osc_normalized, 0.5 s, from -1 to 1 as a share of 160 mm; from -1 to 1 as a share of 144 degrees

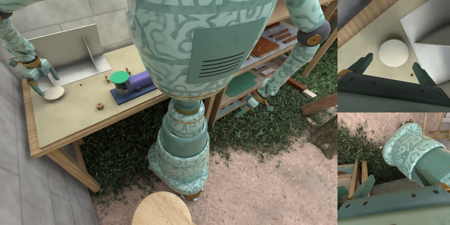R -23 -343 644, 11 44 -89, -53 78 32, 110. L 334 610 844, 0 -1 -100, 84 -54 1, 110. Base. Camera -481 254 1408, 60 -21 -77, -34 -94 -1

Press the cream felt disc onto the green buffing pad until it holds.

[0.000, 0.000, 0.000, 0.000, 0.000, 0.000, -1.00, 0.002, 0.011, -0.143, 0.000, 0.000, 0.000, -0.99, 0.000, 0.000, 0.000]
